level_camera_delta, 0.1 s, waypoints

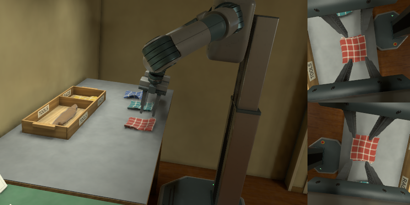R 37 510 1392, -13 99 -10, -98 -12 13, 50. L 23 510 1285, -10 98 14, 98 12 -13, 49. Base. Camera 604, 3 34 94, 99 -10 0

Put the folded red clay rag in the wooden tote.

R524505485499500499501 L524505486500500499500 B500500500
